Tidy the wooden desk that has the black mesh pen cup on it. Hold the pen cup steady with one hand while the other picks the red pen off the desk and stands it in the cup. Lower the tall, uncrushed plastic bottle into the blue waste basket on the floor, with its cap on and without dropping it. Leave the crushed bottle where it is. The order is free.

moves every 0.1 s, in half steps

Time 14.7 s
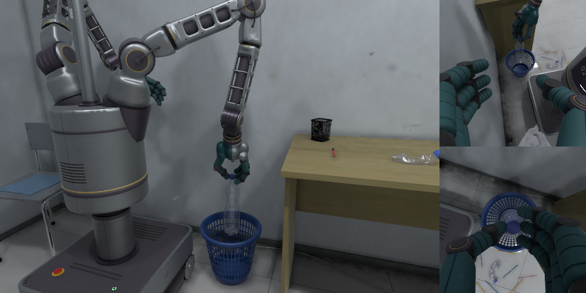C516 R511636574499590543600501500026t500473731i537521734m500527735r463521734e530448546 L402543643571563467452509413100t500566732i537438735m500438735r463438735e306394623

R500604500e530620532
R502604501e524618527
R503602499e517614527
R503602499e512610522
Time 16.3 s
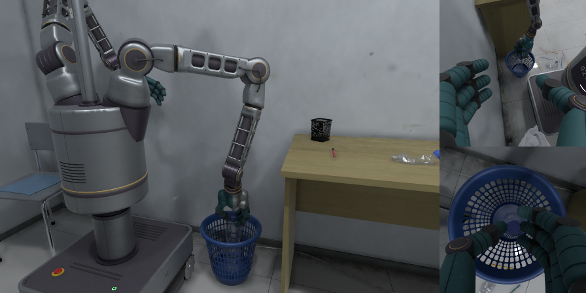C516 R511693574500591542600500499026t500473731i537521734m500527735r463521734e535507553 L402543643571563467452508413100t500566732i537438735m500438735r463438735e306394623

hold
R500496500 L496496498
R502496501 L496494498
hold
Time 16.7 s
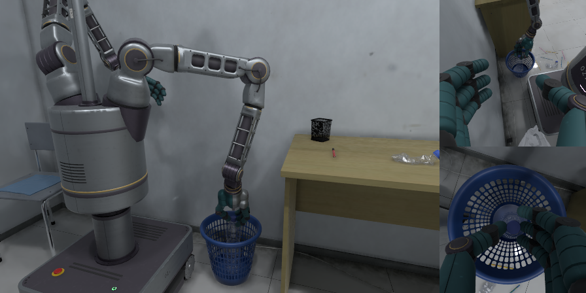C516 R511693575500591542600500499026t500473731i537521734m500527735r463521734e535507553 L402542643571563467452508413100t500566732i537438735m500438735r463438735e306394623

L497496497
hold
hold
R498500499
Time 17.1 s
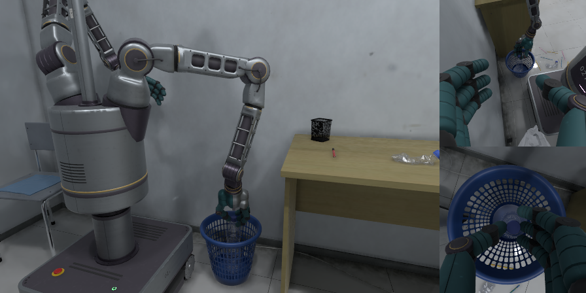C516 R511693575500591542600500499026t500473731i537521734m500527735r463521734e535507553 L402542642571563467452508413100t500566732i537438735m500438735r463438735e306393622

R498504499
R500508500
R500508500
R498508499
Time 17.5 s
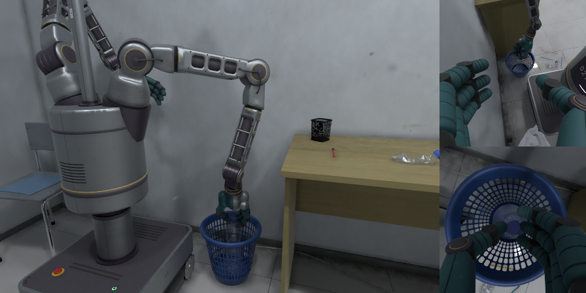C516 R511695575500591542600500499026t500473731i537521734m500527735r463521734e535509553 L402542642571563467452508413100t500566732i537438735m500438735r463438735e306393622

R499508497
R501508498
R500494500
hold
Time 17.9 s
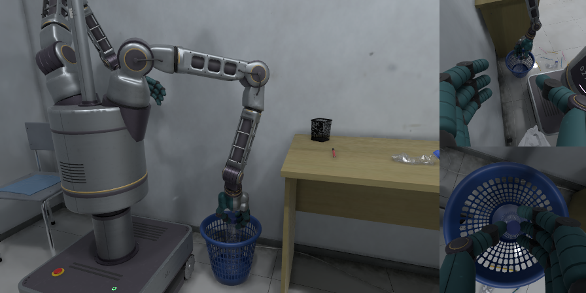C516 R511696575500590543600500499026t500473731i537521734m500527735r463521734e535510553 L402542642571563467452508413100t500566732i537438735m500438735r463438735e306394623

hold
R498498499
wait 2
Rt500503500m500495499
R501496498t500501500m500499500
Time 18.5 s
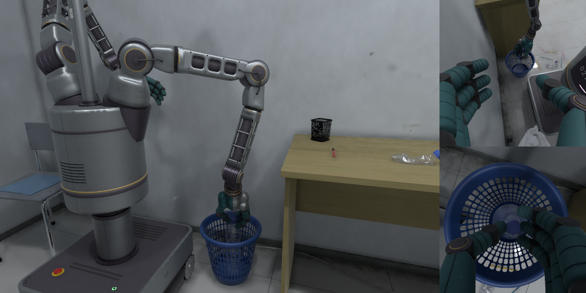C516 R511696575500591542600500499026t500473732i537521734m500527735r463521734e535509553 L402542642571563467452508413100t500566732i537438735m500438735r463438735e306393622

Rt500499500i500501500m500501500r500501500
Rt500498500i500502500m500502500r500502500
Rt500497499i500503500m500502499r500503500
Rt500497500i500504500m500503500r500504500
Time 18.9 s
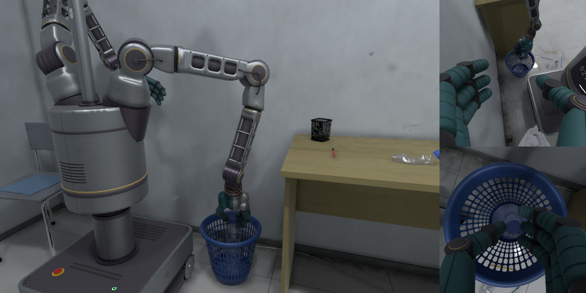C516 R511696574500591542600500499031t500471732i537523734m500529735r463523734e535509553 L402542642571563467452508413100t500566732i537438735m500438735r463438735e306393622

Rt500492500i500510501m500507500r500510501
Rt500490500i500513501m500509500r500513501
Rt500491500m500506500
Ri500507500r500507500
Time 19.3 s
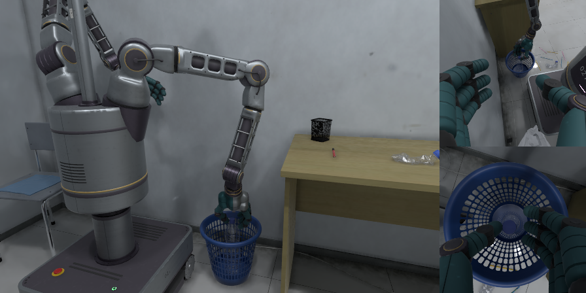C516 R511696575500591542600500499048t500461732i537536735m500537735r463536735e535509553 L402542642571563467452508413100t500566732i537438735m500438735r463438735e306393622

hold
hold
R499490497t500495500i500505500m500504500r500505500
R499474493t500490500i500510500m500510500r500510500
R499458487t500490500i500510500r500510500
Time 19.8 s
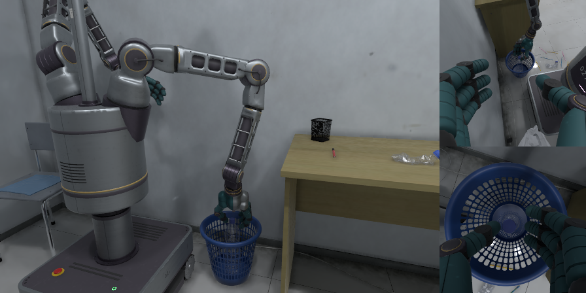C516 R511694574501591542600500499056t500457732i537541735m500541735r463541735e535508553 L402542642571563467452508413100t500566732i537438735m500438735r463438735e306394622

R497444481
R498434480e510440487
R497424481e509432484
R497418486e507424483 Le503500503
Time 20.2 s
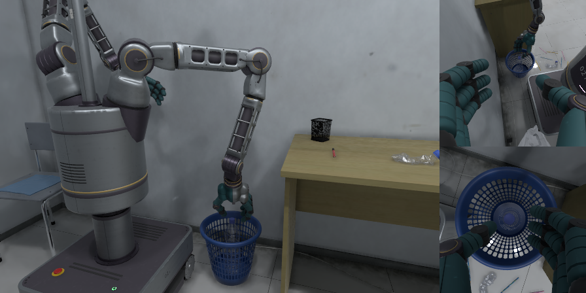C516 R511682570501591542600499499069t500450732i537548735m500547735r463548735e536496552 L402542642571563467451508413100t500566732i537438735m500438735r463438735e306394622

R497410490e503416488
R499408493e500412485
R498406495e496408488
R497406497e493406484
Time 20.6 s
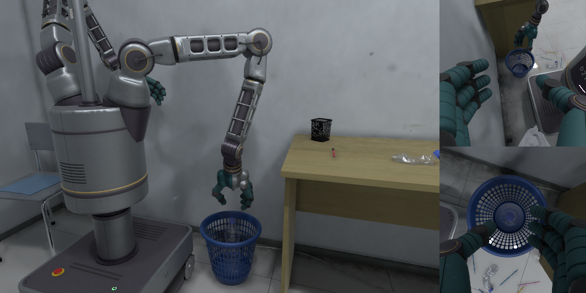C516 R511663568501591542600499499069t500450732i537548735m500547735r463548735e536477550 L402542642571562467451508413100t500566732i537438735m500438735r463438735e306394623

R497406497e489406478
R497412497e486414475
R497424497
R499448497
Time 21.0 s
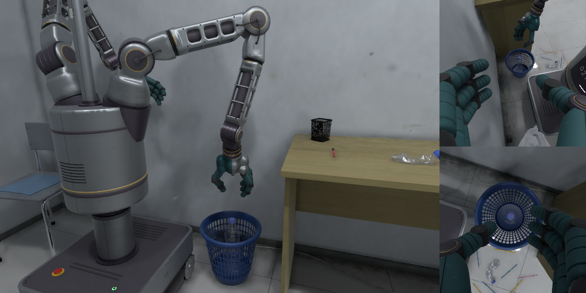C516 R511646567501591542600499499069t500450732i537548735m500547735r463548735e533459547 L402542642571562467451508413100t500566732i537438735m500438735r463438735e306394623

R500474500
R498492499
hold
hold
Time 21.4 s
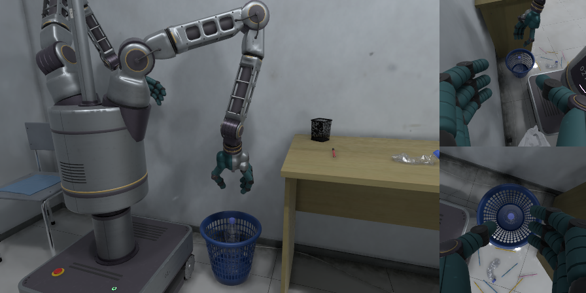C516 R511643567501591542600500499069t500450732i537548735m500547735r463548735e533456546 L402542642571563467452508413100t500566732i537438735m500438735r463438735e306393623

hold
Rm500501500
Rt500491503i500514503m500509502r500514503
Rt500471507i500541504m500530505r500541504
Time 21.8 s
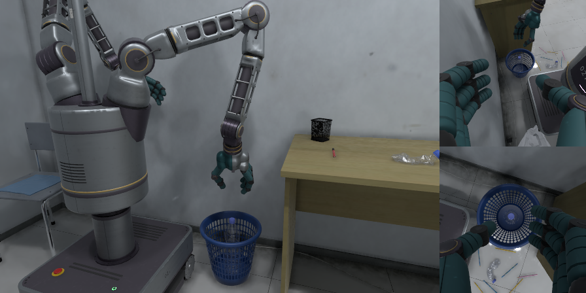C516 R511643567500591542600500499077t500446733i537555736m500552736r463555736e533456546 L402542642571563467452508413100t500566732i537438735m500438735r463438735e306393622

Rt500452505i500577495m500553503r500577495
Rt500444499i500589479m500556498r500589479
Rt500456494i500575470m500537495r500575470
Rt500473494i500534482m500521495r500534482
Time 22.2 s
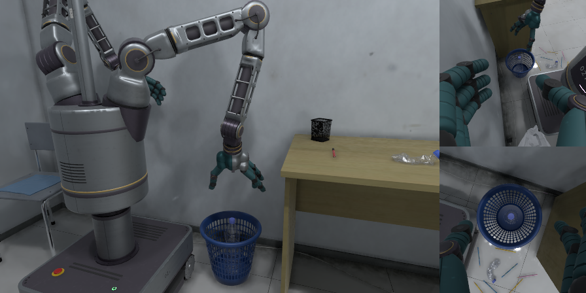C516 R511643567501591542600500499191t500390735i537653716m500610736r463653716e533456546 L402542642571563467452508413100t500566732i537438735m500438735r463438735e306393622

Rt500487496i500520485r500520485
Rt500496499i500507494r500506494
Rt500496499i500507494r500507494
Rt500497499i500505495r500505495
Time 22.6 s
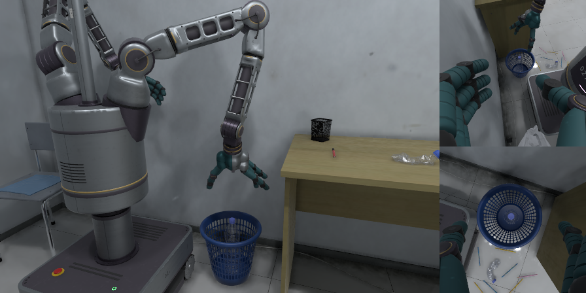C516 R511643567500591542600500499202t500382733i537660710m500616735r463661709e533456546 L402542642571563467452508413100t500566732i537438735m500438735r463438735e306393622

R498494499500498500500t500503499m500498500
R503478499498492499500t500510500m500493500
R506458500496482498500t500512500m500488500
R512438503493472497500t500510500m500489500
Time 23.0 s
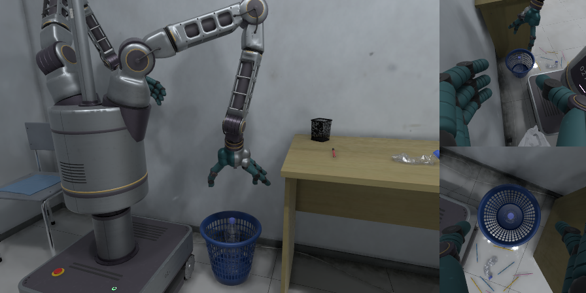C516 R512638567498591541600499508186t500392732i537659711m500606735r463664707e531451546 L402542642571563467451508413100t500566732i537438735m500438735r463438735e306393623

R516426502491466496500t500508499m500489499e463406491
R523420503490464494500t500506499m500489499e455400488
R528420501489464491500t500505500m500489500e453406489
R530424501487466488500t500506500m500488500e450414495
